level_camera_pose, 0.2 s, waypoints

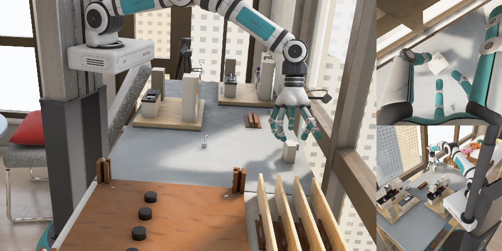R 332 448 1061, 1 96 -27, -100 0 -6, 60, tips 0 -38 147, 113 -36 129, 22 31 147, -22 31 146, -112 -36 130. Base. Camera 518, 1 37 93, 100 -4 0
R583612515501596473400500494060t500500500i500500500m500500500r500500500l500500500 B500500500

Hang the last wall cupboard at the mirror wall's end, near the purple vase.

R583617515501596473400500495058t500502500m499498500l498499498
